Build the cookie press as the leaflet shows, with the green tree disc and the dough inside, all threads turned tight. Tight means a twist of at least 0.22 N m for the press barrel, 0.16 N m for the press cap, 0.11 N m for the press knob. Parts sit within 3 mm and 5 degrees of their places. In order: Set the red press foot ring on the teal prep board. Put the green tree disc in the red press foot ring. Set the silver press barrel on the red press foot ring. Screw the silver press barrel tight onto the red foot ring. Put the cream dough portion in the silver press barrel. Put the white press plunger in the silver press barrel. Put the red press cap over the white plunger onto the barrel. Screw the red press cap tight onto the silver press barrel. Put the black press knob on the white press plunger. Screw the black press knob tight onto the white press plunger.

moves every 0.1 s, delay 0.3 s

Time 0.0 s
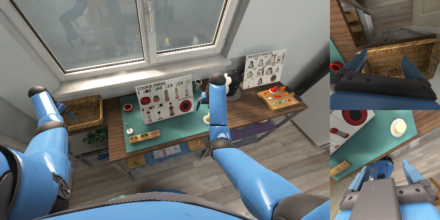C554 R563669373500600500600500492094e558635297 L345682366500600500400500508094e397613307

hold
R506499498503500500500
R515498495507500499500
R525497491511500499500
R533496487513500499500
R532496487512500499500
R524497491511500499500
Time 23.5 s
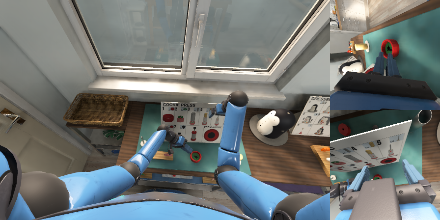C554 R579667359502597526600500492094e562647275 L541714323573560467446580525012e463648278

R546505493503504499500 L507488498481472504540
R554507497504506498500 L510487497476467503540
R557508506505508498500 L511490496473465501540
R556509517506509498500 L511494496473464499540
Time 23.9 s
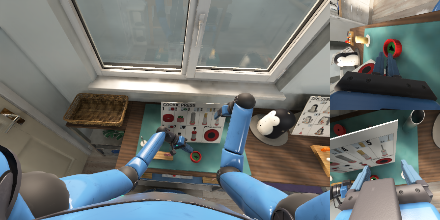C554 R592668357504596528599499490080e566647273 L543711323579557477440580494017e459650271

R550511529507509498500 L511498497472465496540
R543514539507509498500 L511501497471466494534
R534517546507509497500 L511506497471467492500
R525519550507509497500 L510510497471468489500
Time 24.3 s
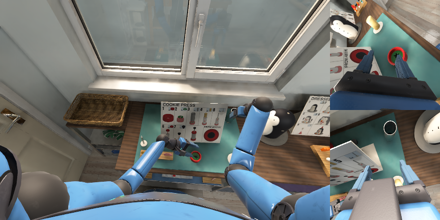C554 R616673364510593535597499477080e574644277 L548708322586552499460564434075e454653260

R516525549507508498500 L508515497471469487500
R509530545506507499500 L507517497472471486500
R503530531505505499500 L504518498477478488500
R500526517504504499500 L502516500484484491500
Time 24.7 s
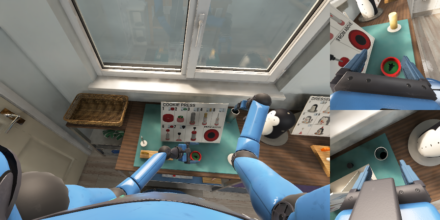C554 R628682384517589542593499464080e580636289 L553712321588543521509528404094e451654255

R499516506 L500508500492491495500
R498504501 L500502499
hold
L500499500
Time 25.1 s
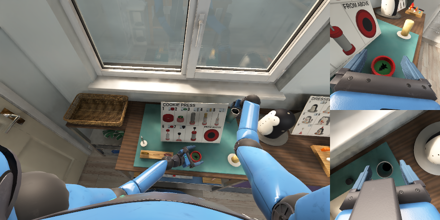C554 R629693393520587545591500459080e582630295 L554718320586538533536500407094e453654255

hold
hold
R500500501
R499500501
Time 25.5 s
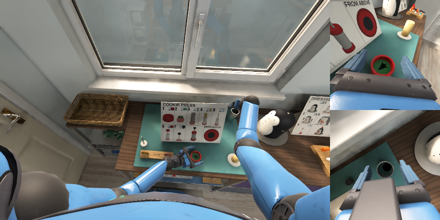C554 R629693393521587545591500459080e582631296 L554718320586538533536500407094e453654255

hold
hold
hold
R499500498 L500508500
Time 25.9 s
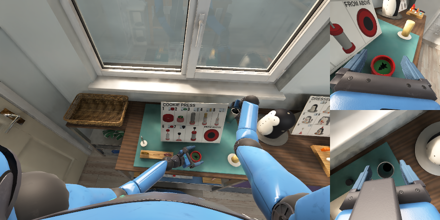C554 R629693393521587545591500459080e581631296 L554718320586538533536500407094e453654255

R497501497 L500517500
R498508498 L500519500500501500500
R499515499 L499516500
R500517500 L499509500500500500500
R500514500
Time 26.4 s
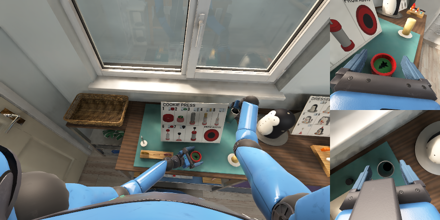C554 R628694393521587546591500459080e581631295 L554723320587538533536500407094e456653258

R500507500
hold
hold
hold
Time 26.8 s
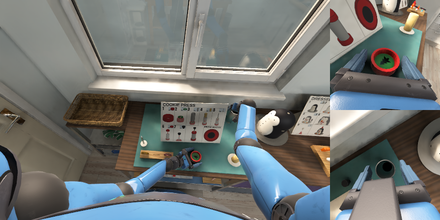C554 R628701392520587545591500459080e582630296 L553726320587537533535500406094e458653260

R500500500
hold
R500500500501500500460 L500500500500500500460
R500499500501500500460 L500500500500500500460
R500499499500500500460 L500499500500500500460
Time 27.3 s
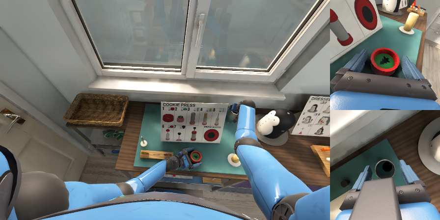C554 R628701393521587545591500459080e582630296 L554726320587537533535500406094e458653260

R500500499500500500460 L500499500500500500460
R499500500500500500460 L500500500500500500460
R499500500500500500490 L500500500500500500490
R500494500500500500490 L500500499500500500490
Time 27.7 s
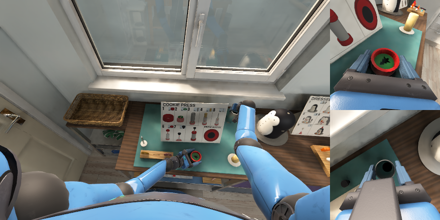C554 R628701393521586546591500459054e582630296 L554726320587537533535500406071e458653260

R500482500500500500490 L500500499500500500490
R500480500
R500489499
hold
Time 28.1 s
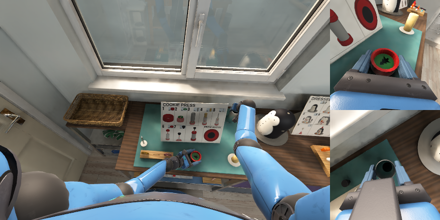C554 R628697392521586546591500459053e581631295 L554726320587537533535500406071e457653259

hold
hold
hold
hold
hold
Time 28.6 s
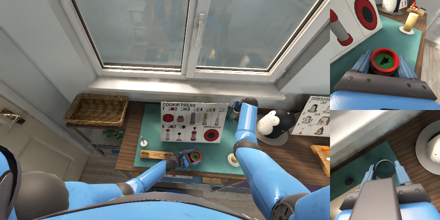C554 R628695392521586546591500459053e581632295 L554726320587537533535500406071e457653259

hold
R500499500
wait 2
R501483494500494500500
R502467486500488500500
R500463471500480500500
R497466458500473500500
R490473450500470500500
R481480447500469500500
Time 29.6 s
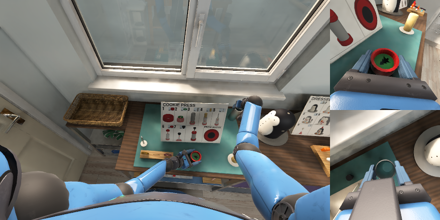C554 R628686388515586548596500471053e581636288 L554726320587537533535500406071e458653259

R471487447500469500500
R464492449499470501500
R458498452499471501500
R453501455500472500500
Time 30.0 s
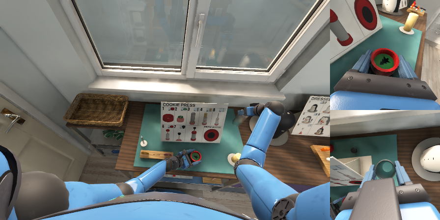C554 R622675366493586550599499515053e579645273 L553726320587537533535500406071e457653260

R449504458500474500500
R446507462499475501500
R444509465499476501500
R443511467500476501500
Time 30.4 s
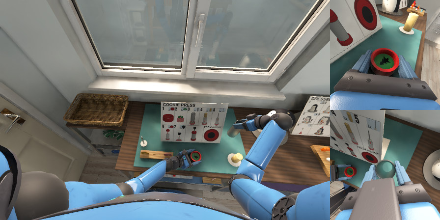C554 R603674346473586543584499555053e570650261 L554726320587537533535500406071e458653260

R442513470500477501500
R442515473500477501500
R443518476500477500500
R446521479500477500500
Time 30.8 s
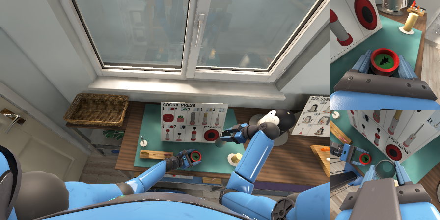C554 R579678331460586530559499581053e559653249 L554726320587537533535500406071e458653260

R458522484500479501500
R472520489499483501500
R486512494499490501500
R496504498500496500500
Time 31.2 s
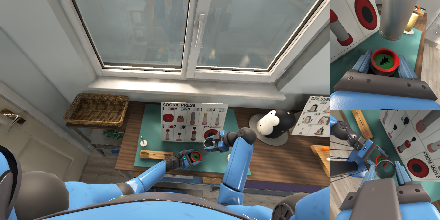C554 R555687322452587515528499596053e554654240 L554726320587537533535500406071e458653260

hold
hold
R500505500
R500511500
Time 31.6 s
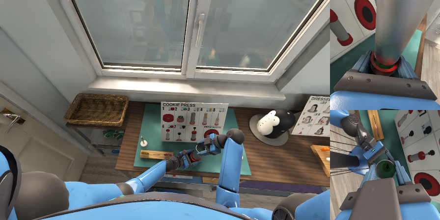C554 R549691319450587508515500599053e554654240 L554726320587537533535500406071e457653259

R500512500500501500500
R500510500500503500500
R500506501500516500500
R501502501500530500500
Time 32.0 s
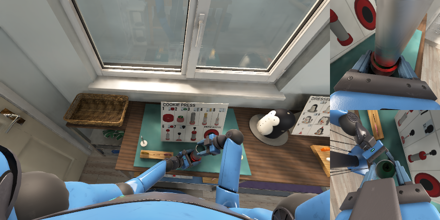C554 R549694320450586508516500599053e554654240 L554726320587537533535500406071e458653260

R501502502500539500500
R502502502500543500500
R502502502500545500500
R502502502499544500500
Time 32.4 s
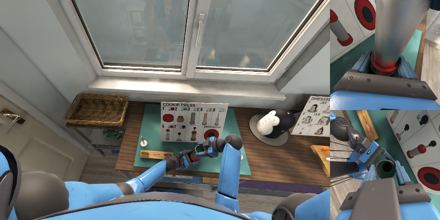C554 R550696320455586523546500589053e550653229 L554726320587537533535500406071e458653260

R503502501499541500500
R503502501500539500500
R503502500500537500500
R503502500500535500500
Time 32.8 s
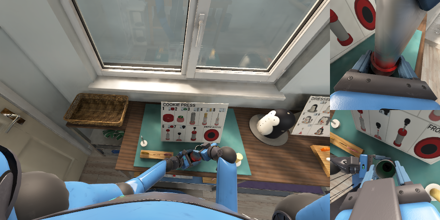C554 R550696321480586546591499541053e551650214 L554726320587537533535500406071e458653260

R502502500500525500500
R501502500500511500500
hold
hold
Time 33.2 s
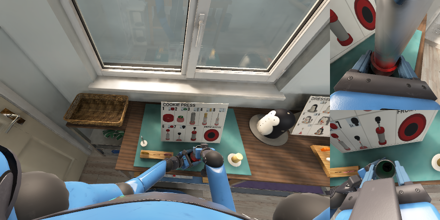C554 R551696321506586550599499489053e559649213 L554726320587537533535500406071e458653260

R501502500500501500514
hold
R500502500500500500500
hold
hold
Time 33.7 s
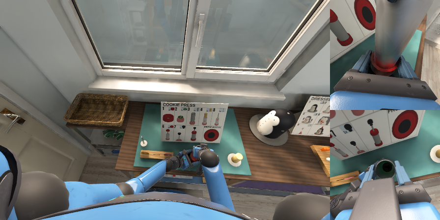C554 R551696321509586550599500484053e559649213 L554726320587537533535500406071e458653260

hold
R500501500498499500500
R500504499489494499500
R500506498480489498500
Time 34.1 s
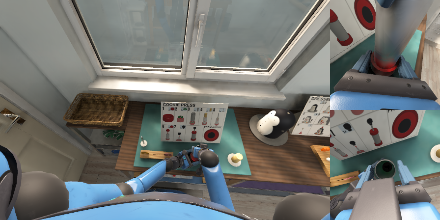C554 R551697321509586550599500484067e559649213 L554726320587537533535500406071e457653260

R499506498477484498500
R499506497476479498500
R499505497476475499500
R499504497479471500500
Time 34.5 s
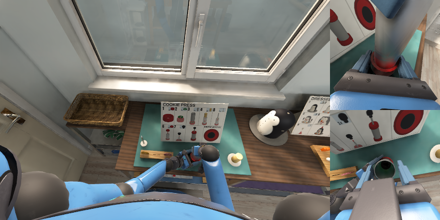C554 R551699321505595532600496496067e556652225 L554726320587537533535500406071e458653260

R500502498488460500500
R500500499496449500500
R500499499499444500500
R500499500500443500500
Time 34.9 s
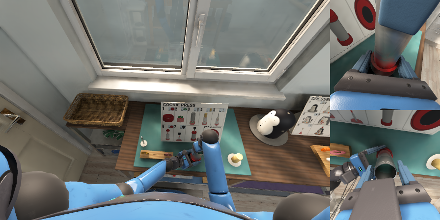C554 R551701319500600502592499539067e554654240 L554726320587537533535500406071e458653259

R500500500501444500500
R500500500501444500500
R500500500500444500500
R500500500500444500500
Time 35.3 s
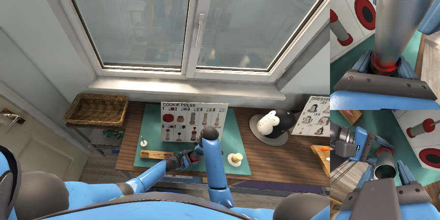C554 R551701319500600500531500595067e554654240 L554726320587537533535500406071e458653260

R500499500500443500500
R500499500500443500500
R500500500501444500500
R500500500501449500500
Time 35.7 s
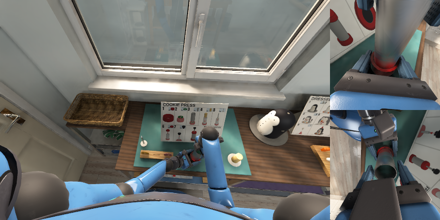C554 R551701319500600500447500585067e554654240 L554726320587537533535500406071e458653260

R500500500500470500500
hold
hold
R500500500500500500460
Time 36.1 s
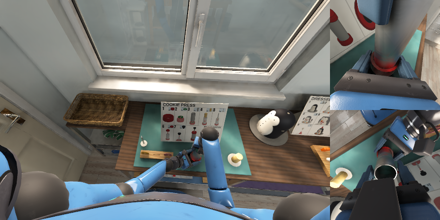C554 R551701319500600500403500523067e554654240 L554726320587537533535500406071e458653260

R500500500500500500460
R500499500500500500460
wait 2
R500500500500500500460
R500500500500501500490
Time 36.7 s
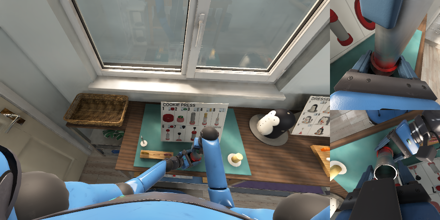C554 R551701319500600500402500520062e554654240 L554726320587537533535500406071e458653260

R500500500500516500490
R500500500500539501490
R499500500500553501500
R499500500500557500500
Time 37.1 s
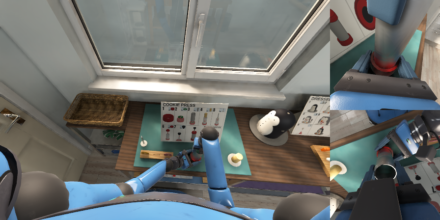C554 R551701319500600500403500524054e554654240 L554726320587537533535500406071e458653260

R499500500500558500500
R500500500500558500500
R500500500500558500500
R500500500500558500500
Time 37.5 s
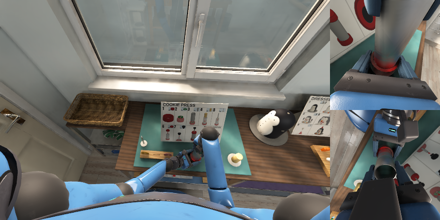C554 R551701319500600500449500586054e554654240 L554726320587537533535500406071e457653260

R500500500500558500500
R500500500500558500500
R500500500500558500500
R500500500500558500500
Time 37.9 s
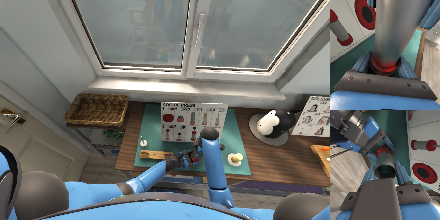C554 R551701319500600500536500593054e554654240 L554726320587537533535500406071e458653260

R500500500500558500500
R500500500500558500500
R500500500500558500500
R500500500500558500500
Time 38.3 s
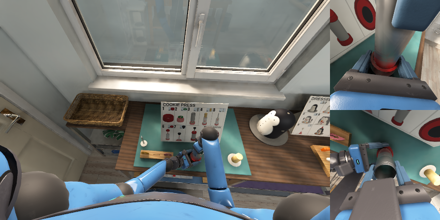C554 R551701319500600500595500530054e554654240 L554726320587537533535500406071e458653260

R500500500499558500500
R500500500499558500500
R500500500500558500500
R500500499500558500500
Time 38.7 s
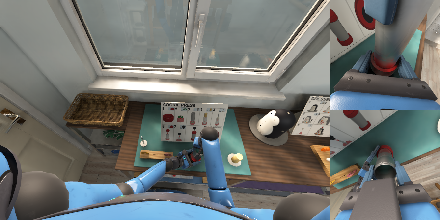C554 R551701319500600500583500445054e554654240 L554726320587537533535500406071e458653260

R500500500499558500500
R500500500499558500500
R500500499499558500500
R500500499500557500500
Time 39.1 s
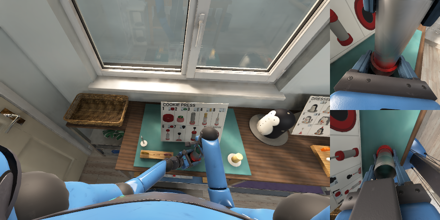C554 R551701319500600500509500400054e554654240 L554726320587537533535500406071e458653260

R500500499500558500500
R500500500499558500500
R500500500499542500500
R500500499500518500500
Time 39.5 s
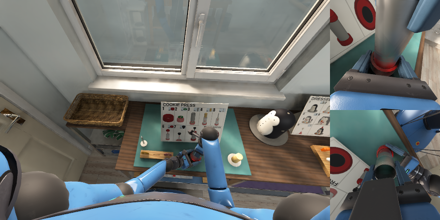C554 R551701319500600500428500430054e554654240 L554726320587537533535500406071e458653260

hold
R500500500
R500500500499500501514
hold
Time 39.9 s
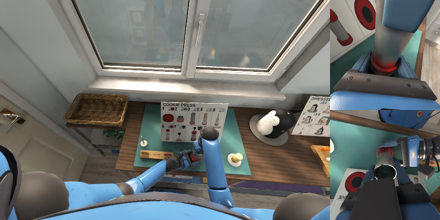C554 R551701319500600500404500473054e554654240 L554726320587537533535500406071e458653260

R499500500500500500500
hold
R500500500
R500500500500485501500
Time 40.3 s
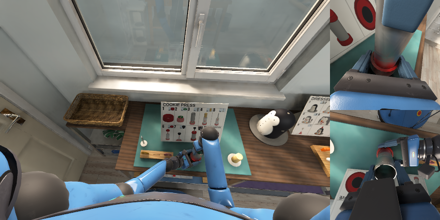C554 R551701319500600500404500473059e554654240 L554726320587537533535500406071e458653260

R500500500500461500500
R500499500500446500500
R500499500500442500500
R500500501500442500500
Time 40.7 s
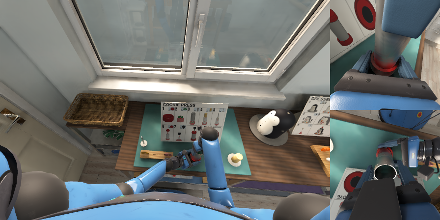C554 R551702319500600500410500456068e554654240 L554726320587537533535500406071e458653260

R500500500500442500500
R500499500500442500500
R500500500500442500500
R500500500500442500500
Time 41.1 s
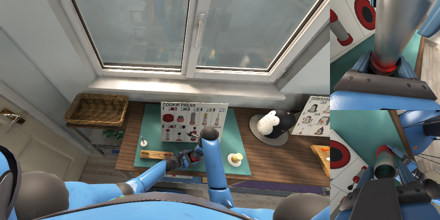C554 R551701319500600500477500403068e554654240 L554726320587537533535500406071e458653260

R500500500500443500500
R500500500500443500500
R501500500500442500500
R501500500500442500500
